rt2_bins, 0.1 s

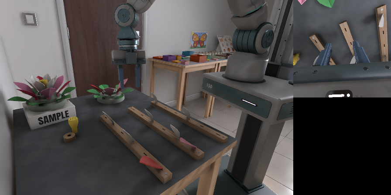R 540 -67 898, 0 11 -99, -100 3 0, 47. Base. Camera 700 497 1080, -35 -86 -37, -93 36 2

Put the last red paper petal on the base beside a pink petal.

0 131 146 128 129 128 155 146 128 128 128
